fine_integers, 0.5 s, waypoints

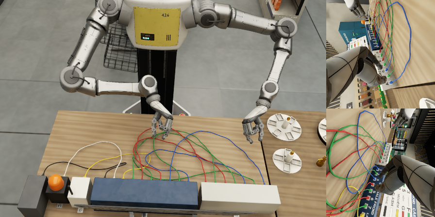R 591 36 126, 78 -22 -58, 28 96 1, 13, tips 15 30 135, 16 72 136, 7 47 80, -11 44 71. L 594 466 125, 78 23 -58, -27 96 2, 14, tips 15 -30 134, 16 -72 136, 7 -47 80, -11 -44 71. Base. Camera 1385 50 1246, -65 0 -76, -3 100 3
59111,3598,12600,3093,21738,-1509,1314,1515,3006,13451,1623,7197,13560,683,4684,8033,-1109,4369,7105,59417,46564,12526,-2933,21747,1775,1379,1514,-2961,13385,1610,-7207,13567,701,-4712,7994,-1097,-4362,7083,0,0,0

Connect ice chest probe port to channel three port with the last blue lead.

54975,1375,13189,3726,21761,-1929,1312,1501,3016,13450,1600,7190,13544,670,4697,8058,-1110,4368,7113,55067,45460,13118,-3584,21729,1853,1412,1531,-2931,13405,1598,-7170,13563,689,-4754,7943,-1095,-4331,7045,17,3,-2
